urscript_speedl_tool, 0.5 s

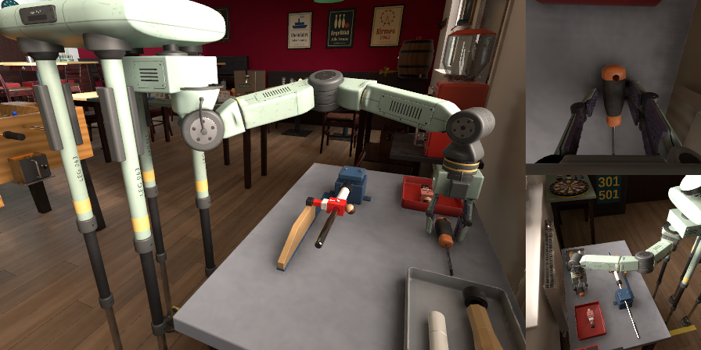R 425 374 602, 1 100 1, 91 0 -41, 49. Base. Camera 1177, 0 36 93, 100 1 0

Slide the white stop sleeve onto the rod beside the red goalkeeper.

speedl(in_tool([-0.006, -0.002, -0.045, 0.00, 0.00, 0.08]), a=5)
rq_move(151)
set_base([0.000, 0.000, 0.000])
